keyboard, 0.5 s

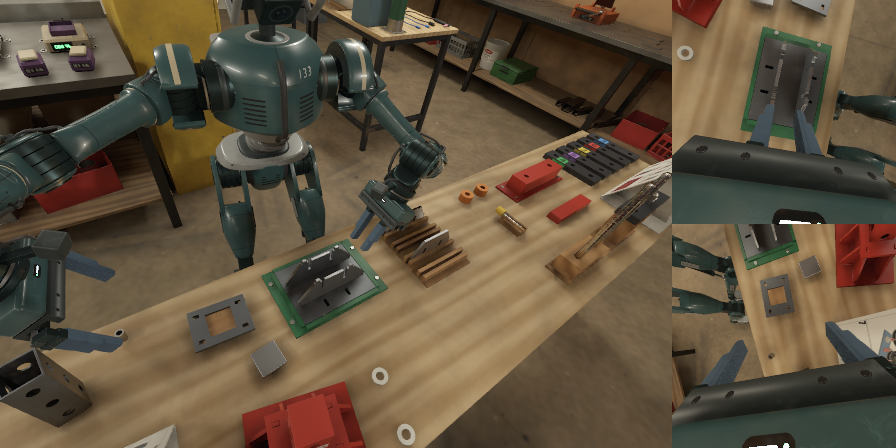R -282 440 231, 42 87 24, 48 1 -88, 110. L 109 524 463, -42 87 -27, -55 0 84, 28. Base. Camera 651, 7 72 69, 99 -10 0

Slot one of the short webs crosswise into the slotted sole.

L> d79 r7 w83 l2
